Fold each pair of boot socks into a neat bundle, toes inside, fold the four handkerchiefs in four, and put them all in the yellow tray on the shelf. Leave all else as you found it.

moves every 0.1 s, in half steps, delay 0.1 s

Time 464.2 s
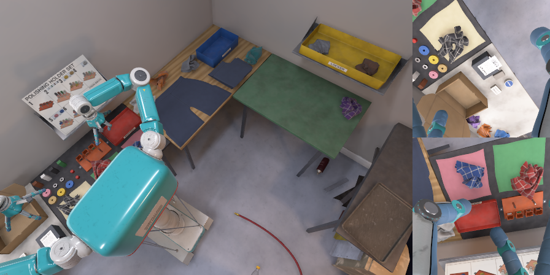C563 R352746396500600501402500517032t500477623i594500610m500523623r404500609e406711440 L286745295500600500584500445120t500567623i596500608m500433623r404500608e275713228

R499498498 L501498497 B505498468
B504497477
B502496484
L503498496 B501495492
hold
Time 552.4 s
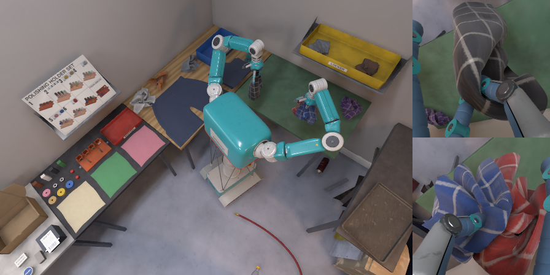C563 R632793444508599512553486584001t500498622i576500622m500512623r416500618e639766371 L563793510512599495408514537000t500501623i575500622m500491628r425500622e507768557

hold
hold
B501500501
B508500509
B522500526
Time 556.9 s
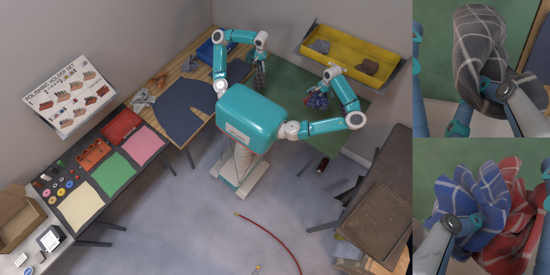C563 R663811476503600508531491595001t500498622i576500622m500512623r416500618e680777404 L572795532511599503403511478000t500500623i575500622m500492628r425500622e508764566

R520538477 L516504487498476501500
R516538478 L514504488499476503500
R515538481497500499500 L516504487501476502500
R514538484 L516504487500476500500
R512538483498500501500 L514506488498476501500
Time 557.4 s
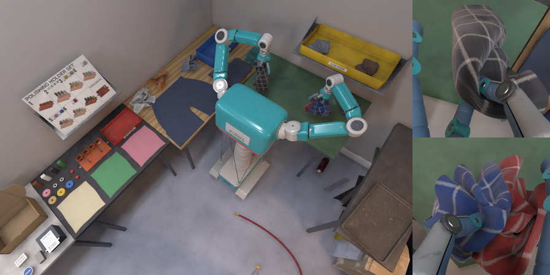C563 R669822470502600506531494595001t500498622i576500622m500512623r416500618e681781397 L577797529508600504410509457000t500500623i575500622m500492628r425500622e513761564

R512538483e498508479 L514506488498476501500
R512538485e497504481 L516504487499476503500
R512538485498500501500e500510487 L515506486499476503500
R512540485 L515506486498476501500
R514540484 L516508487498474501500
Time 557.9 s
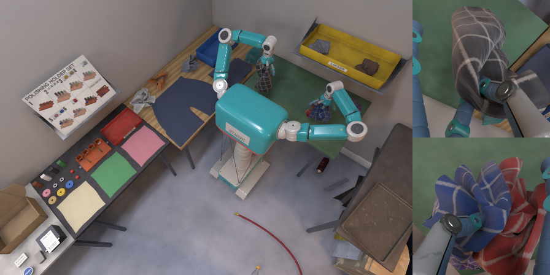C563 R672833466501600504531495595001t500498622i576500622m500512623r416500618e681784392 L581799526506600504422507438000t500500623i575500622m500492628r425500622e519759562

R515540481 L515506486498474501500
R516540478498500501500 L514506484498476501500
R519542479 L514506484498476501500
R521544478497500499500 L517508485498476501500e520490486
R523544475497500499500 L517508485498476501500
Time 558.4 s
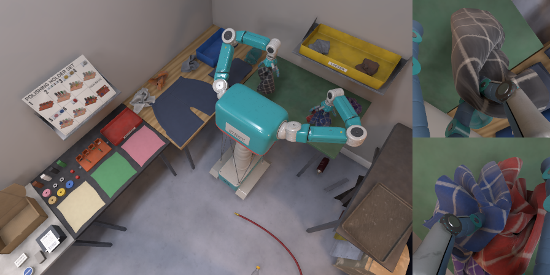C563 R677845461501600503531497595001t500498622i576500622m500512623r416500618e681788387 L586801523503600503438505421000t500500623i575500622m500492628r425500622e524758559

R525544474498500501500 L516508483498476501500
R525544474498500501500 L516510483498476501500
R525544474498500501500 L517510485498476501500
R527542473498500501500 L515508486498476501500
R527542473 L513508487500478500500
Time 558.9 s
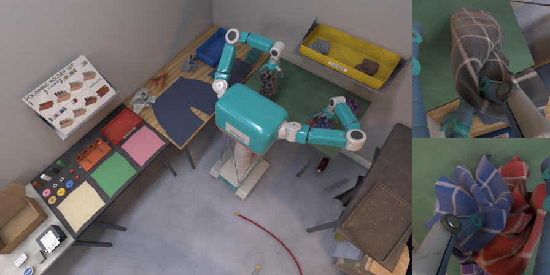C563 R684858455500600501531499595001t500498622i576500622m500512623r416500618e680791383 L591805519501600502458502409000t500500623i575500622m500492628r425500622e529756556

R527542473 L512508487500480500500
R529540472 L510508488498482501500
R529538472 L510508488498482501500
R528538470 L511508490499482498500
R528536470 L509508491499484498500
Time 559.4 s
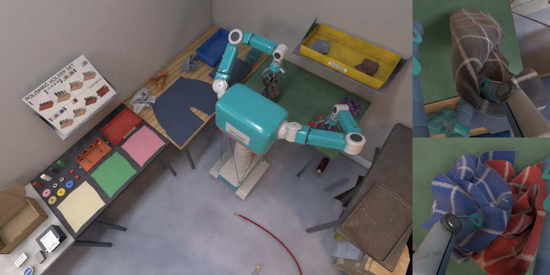C563 R692870447500600501531499595001t500498622i576500622m500512623r416500618e679794379 L594807516500600501476501403000t500500623i575500622m500492628r425500622e533756554

R523530475 L505506493498488501500
R520522481 L504504494498490501500e504494491
R513514487 L502502495500492500500
R507508492
R503502496 L499498498500498500500
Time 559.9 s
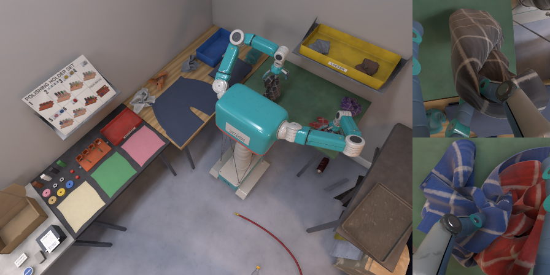C563 R698878442500600500531499595001t500498622i576500622m500512623r416500618e679796377 L596810514500600500487500401000t500499623i575500622m500492628r425500622e535755552

L500498500
R499498498
hold
R499498498498500501500
Rt500519484i501500500m500467474
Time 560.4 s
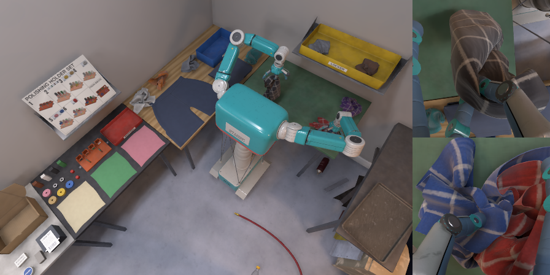C563 R699878441500600501531499595001t500498622i576500622m500512623r416500618e679796377 L596810514500600500488500401000t500499623i575500622m500492628r425500622e535755552

Rt500506493i508500496m500481486r496500497
Rt500486500i516500490m500503497r491500493
Rt500479501i516500490m500515500
Rt500477502i512500491m500519502r492500494
Rt500486501i507500494m500514502
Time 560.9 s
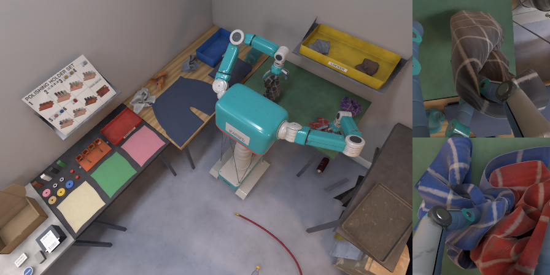C563 R699878441500600500531500595015t500486621i589500614m500514621r412500616e679797377 L596810514500600500487500401000t500499623i575500622m500492628r425500622e535755552

Rt500495501m500506501
Rm500501500r497500497
Rr497500497
Rr497500497
Rr498500498
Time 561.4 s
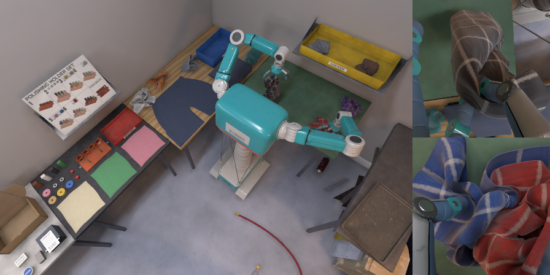C563 R699878441500600500531500595041t500473623i596500608m500527623r408500612e679797377 L596810514500600500487500401000t500499623i575500622m500492628r425500622e535755552

Rr496500496
hold
hold
R499496498
R499490498
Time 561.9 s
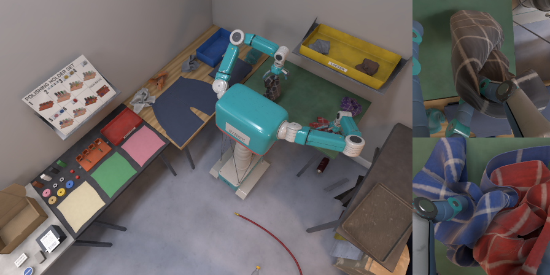C563 R699878441500600500531500595041t500473623i596500608m500527623r408500612e679797377 L596810514500600500487500401000t500499623i575500622m500492628r425500622e535755552

R500482500
R500472500
R498464501
R495458503
R491452504
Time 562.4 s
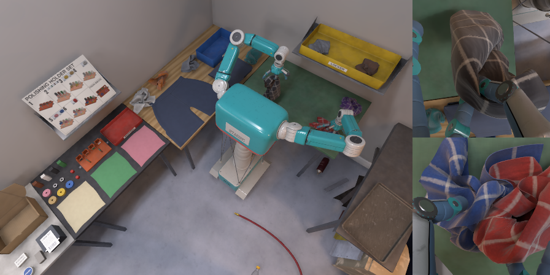C563 R698872441500600500531500595041t500473623i596500608m500527623r408500612e678795376 L596810514500600500487500401000t500499623i575500622m500492628r425500622e535755552

R484448508
R478448509e495478498
R470450511
R465454515
R460462518
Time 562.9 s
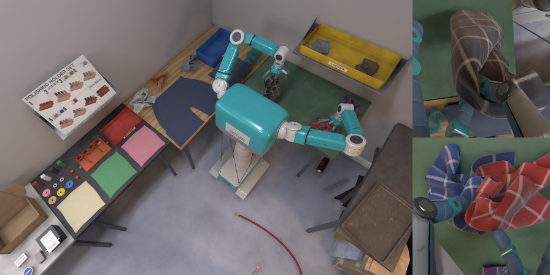C563 R693859444500600500531500595041t500473623i596500608m500527623r408500612e677790375 L596810514500600500487500401000t500499623i575500622m500492628r425500622e535755552

R459470521
R462478519
R471486514
R484494508
hold
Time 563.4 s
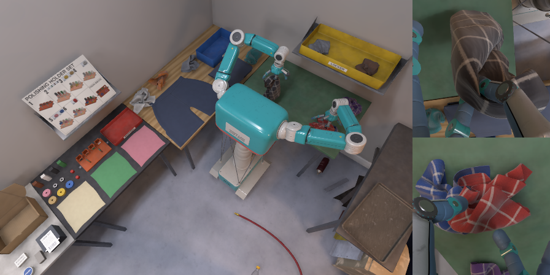C563 R684854449500600500531500595041t500473623i596500608m500527623r408500612e677789377 L596810514500600500487500401000t500499623i575500622m500492628r425500622e535755552

hold
R497496499 L501502497
R494494501500498500500 L504506496
R489490505502494499500 L507516492
R484488508502492499500 L510524488
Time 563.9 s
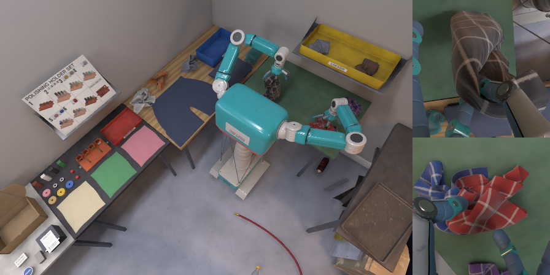C563 R683853449500600500530500595041t500473623i596500608m500527623r408500612e678789378 L597811513500600500487500401000t500499623i575500622m500492628r425500622e536755552

R476486510500490500500 L513534487
R472484512500488500500 L515542486
R471484513500486500500 L515544486
R469484514500484500500 L515544486
R469486514500486500500 L512544489
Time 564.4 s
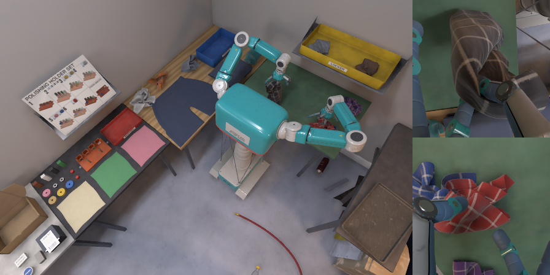C563 R676850453500600500519500598041t500473623i596500608m500527623r408500612e678788380 L601822510500600500488500401000t500499623i575500622m500492628r425500622e542759551

R469490514500486500500 L511544490
R468492512500482500500 L511544495
R466492513500480500500 L512544501
R466492513500478500500 L515544508
R466494513500478500500 L520544512e517520498
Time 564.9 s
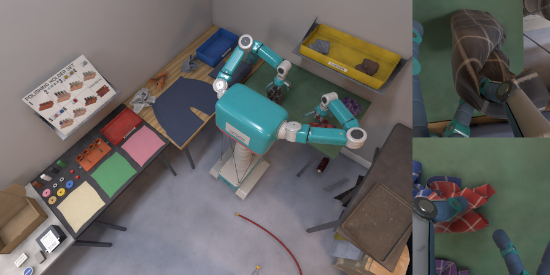C563 R668848456500600500505500600041t500473623i596500608m500527623r408500612e680788385 L604833509500600500488500401000t500499623i575500622m500492628r425500622e548765551

R466494513500478500500e505496522 L522542516e519520497
R466494513500478500500 L522540518502500499500e517526503
R466496513500478500500 L522542522
R468498512500478500500 L523542524
R470498511500480500500 L522538522
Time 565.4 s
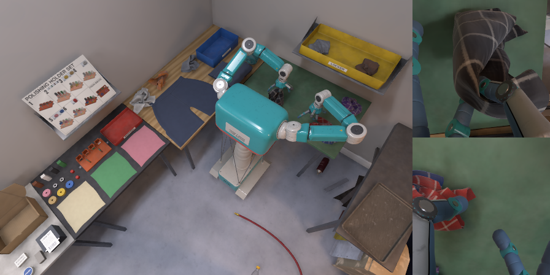C563 R659847460501600500482500598041t500473623i596500608m500527623r408500612e682788391 L611846514500600500488500401000t500499623i575500622m500492628r425500622e553772552

R471496508500482500500 L522536522
R471498508500482500500 L522536522
R471498508500484500500 L524536521
R473500509500484500500 L525534523
R472500507501484502500 L524534526
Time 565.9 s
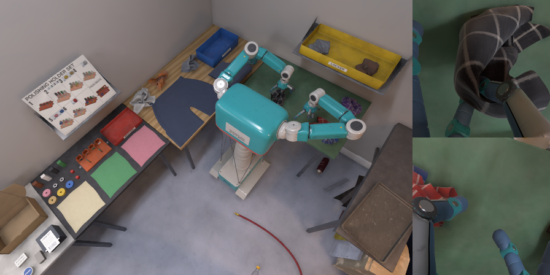C563 R652847463501600500467500594041t500473623i596500608m500527623r408500612e683789398 L617856520500600500488500401000t500499623i575500622m500492628r425500622e557781552

R472500507501484502500 L525534528
R472500507500484500500 L524532526
R475502508500484500500 L524532526
R475502508500486500500 L522532527
R475502508500486500500 L523532529
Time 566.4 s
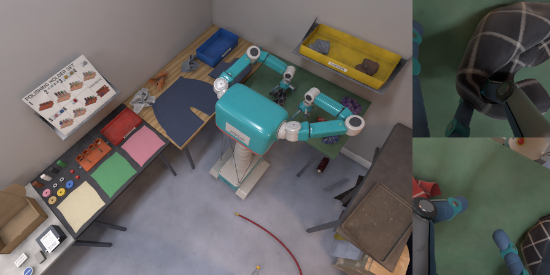C563 R644848466500600500452500588041t500473623i596500608m500527623r408500612e684790405 L625867528500600500488500401000t500499623i575500622m500492628r425500622e560790552

R477504507500484500500 L523532529
R477506507500484500500 L523530529
R479506506500486500500 L522528527
R480504505500488500500 L520522521
R485502505502490499500 L515518517
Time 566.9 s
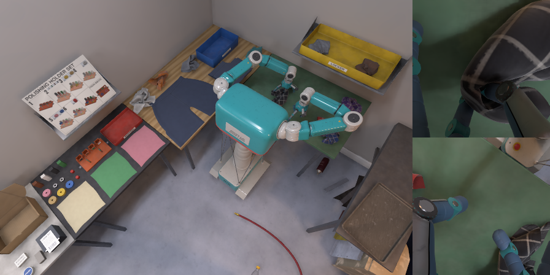C563 R639850468500600500442500581041t500473623i596500608m500527623r408500612e685792412 L631875535500600500488500401000t500499623i575500622m500492628r425500622e564799550

R490500503502494499500 L510512511
R494500501500496500500 L505506506
hold
hold
hold
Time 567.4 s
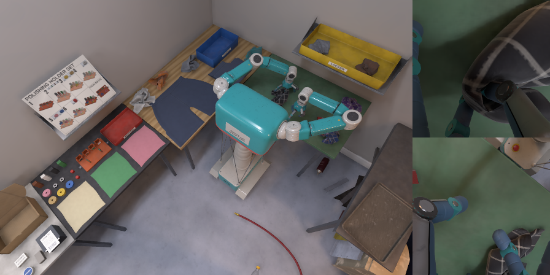C563 R636851469501600500437500578041t500473623i596500608m500527623r408500612e685792415 L634878538500600500488500401000t500499623i575500622m500492628r425500622e566803548

Lt500479483i502500499m500541466r498500499
Lt500494493i510500494m500523483r490500495
Lt500514501i515500491m500497496r485500492
Lt500520502i514500492m500489496r486500491
Lt500520502i511500493m500488496r490500493
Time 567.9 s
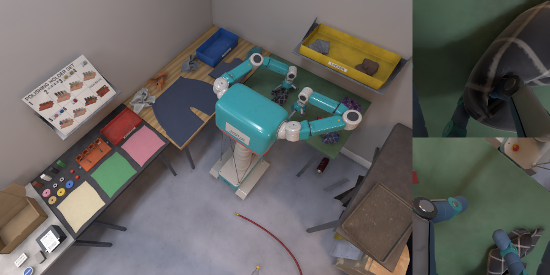C563 R636851469501600500437500578041t500473623i596500608m500527623r408500612e685792415 L634878538500600500488500401001t500506622i586500616m500492625r414500616e566803548

Lt500510500i508500494r493500494
Lt500502500m500495500r494500495
Lm500499501
hold
Li501500499
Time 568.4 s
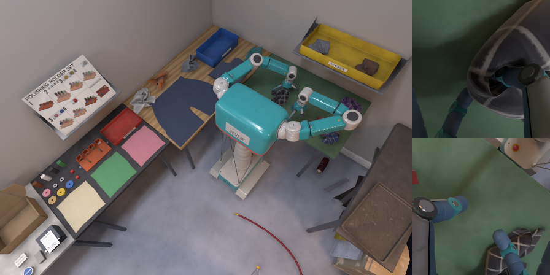C563 R636851469501600500437500578041t500473623i596500608m500527623r408500612e685792415 L634878538500600500488500401025t500519623i596500609m500481623r405500609e566803548

hold
hold
L499492498
L499486498
L497476499501500502500
L495466498501502502500
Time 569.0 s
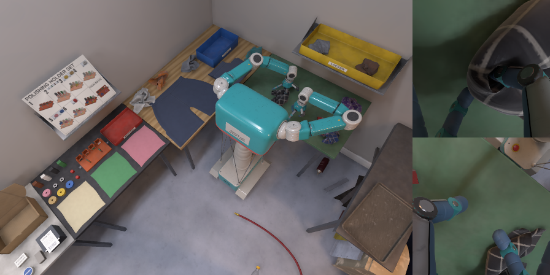C563 R636851469501600500437500578041t500473623i596500608m500527623r408500612e685792415 L634877538500600500488500401025t500519623i595500610m500481623r403500608e565802548

L492462497500510500500
L486462498500516500500
L479464502500524500500
L472468503500530500500
L468474503501534502500
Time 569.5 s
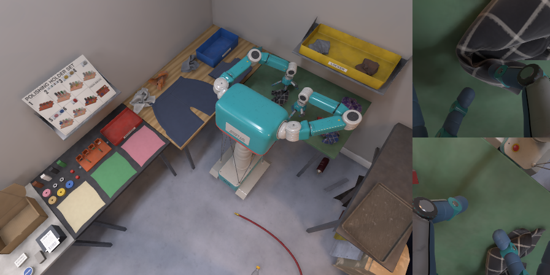C563 R636851469501600500437500578041t500473623i596500608m500527623r408500612e685792415 L630868538500600500474500403025t500519623i595500610m500481623r403500608e562796551

L465480502501534502500e474474520
L462488501498534501500
L462496501498534501500
L465500502500534500500
L464500500500534500500
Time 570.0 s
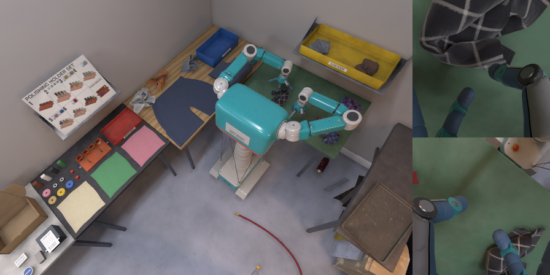C563 R636851469501600500437500578041t500473623i596500608m500527623r408500612e685792415 L620865539500600500445500417025t500519623i595500610m500481623r403500608e555791557

L463500498501534502500
L466500499501532502500
L473504496498532501500
L479508495498530501500
L484516495500524500500
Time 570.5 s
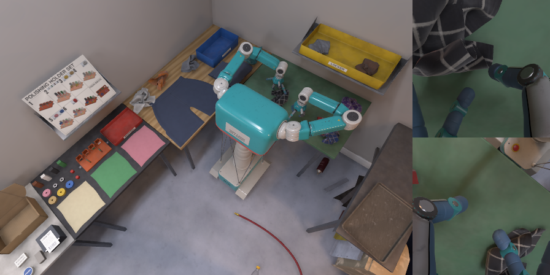C563 R636851469501600500437500578041t500473623i596500608m500527623r408500612e685792415 L612866539500600500422500438025t500519623i595500610m500481623r403500608e549790562

L488524495500516500500
L493522495500510500500
L496514496500506500500
L498506496
L499500498
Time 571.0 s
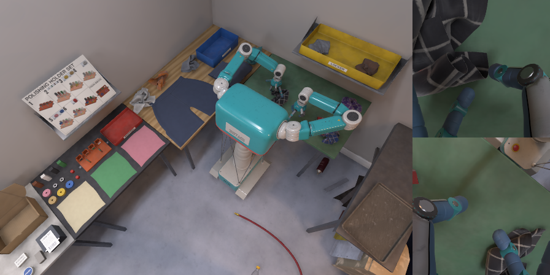C563 R636851469501600500437500578041t500473623i596500608m500527623r408500612e685792415 L610871538500600500415500447025t500519623i595500610m500481623r403500608e548793563

hold
hold
L497500499
L496506496
L493516495
L492526493
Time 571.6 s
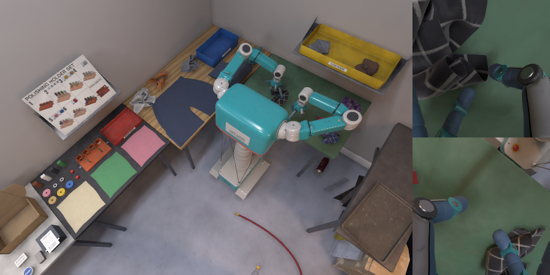C563 R636851469501600500437500578041t500473623i596500608m500527623r408500612e685792415 L610872538500600500415500447025t500519623i595500610m500481623r403500608e548793563

L495534494
L498538496
L504534503
L507528505
L507516505
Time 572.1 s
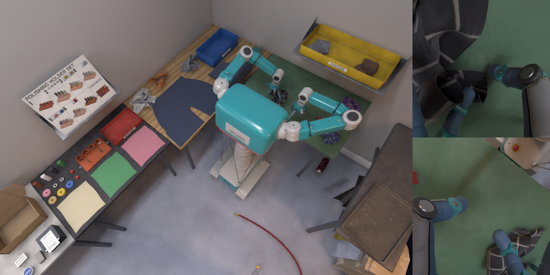C563 R636851469501600500437500578041t500473623i596500608m500527623r408500612e685792415 L609881537500600500415500447025t500519623i595500610m500481623r403500608e549799563

L506508504
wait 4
L499502498
Lm500498501
L497504499
hold
L497502499m500497501
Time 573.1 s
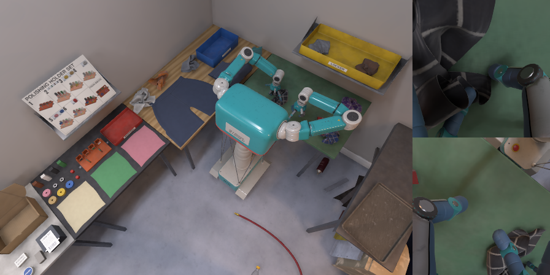C563 R636851469501600500437500578041t500473623i596500608m500527623r408500612e685792415 L611884538500600500415500447023t500519623i595500610m500482623r403500608e550801563

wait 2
Lt500495500m500502501
L500502500m500503501
L503502501t500495500m500504501
L504502503t500495500m500504501
L503502501t500495500m500504501
L503502501t500495500m500504501
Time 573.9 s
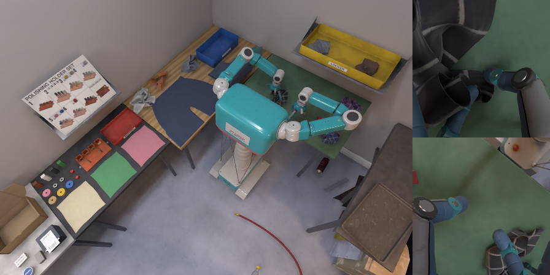C563 R636851469501600500437500578041t500473623i596500608m500527623r408500612e685792415 L612884538500600500415501447014t500514623i595500610m500486623r403500608e550801563

L503502501t500495500m500504501
L501502502t500495500m500504501
L501502502t500495500m500504501
L504502503t500494500m500504502
Lt500494499m500505502
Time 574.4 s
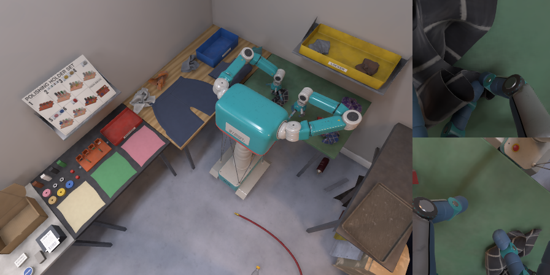C563 R636851469501600500437500578041t500473623i596500608m500527623r408500612e685792415 L613884539500600500415500447000t500506624i595500610m500495623r403500608e551802562

L501504502t500494499m500506501
Lt500485491i499500500m500517491r502500501
L498504501t500475482i497500502m500530478r504500503
Lt500468475i495500504m500539466r505500504
L497502499i496500503r505500504
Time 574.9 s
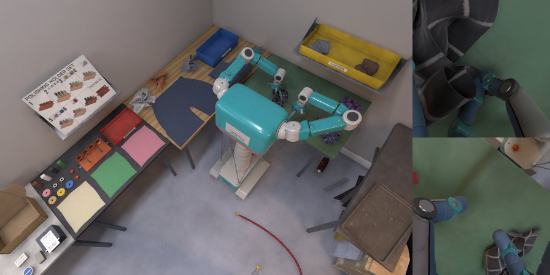C563 R636851469501600500437500578041t500473623i596500608m500527623r408500612e685792415 L614883539500600500415500447000t500506626i592500612m500499625r406500610e551802562

Li497500503r505500504
Li498500502r505500504
Lm500539465r506500504
Li498500501r506500504
Lr506500504
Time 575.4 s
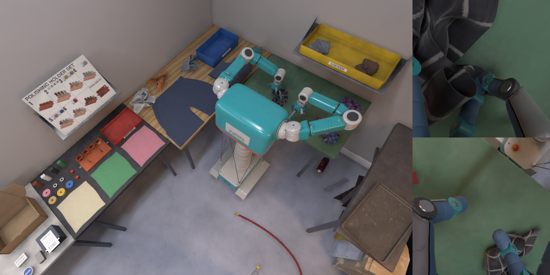C563 R636851469501600500437500578041t500473623i596500608m500527623r408500612e685792415 L613883539500600500415500447000t500506625i586500617m500499626r413500616e551802562

Lr506500503
Lr505500503
hold
Lr503500502
Lr502500501
L500498500r501500500
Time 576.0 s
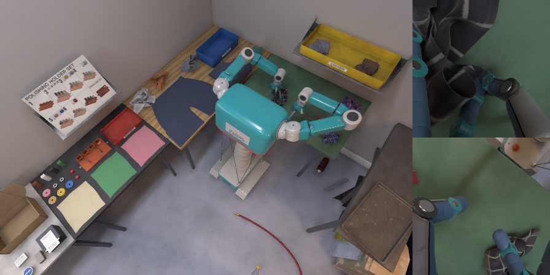C563 R636851469501600500437500578041t500473623i596500608m500527623r408500612e685792415 L613883539500600500415500447000t500506625i581500620m500499626r422500621e551802562

L500496500
L498494501
L496488500r502500501
L493480499
L490476498t500470476
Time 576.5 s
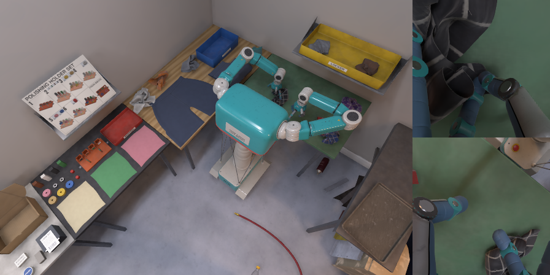C563 R636851469501600500437500578041t500473623i596500608m500527623r408500612e685792415 L613882540500600500415500447000t500505625i581500620m500499626r423500622e551801562

L488476499
L488476499
L488478499
L493486499t500470477
Lt500496498m500501499r499500499
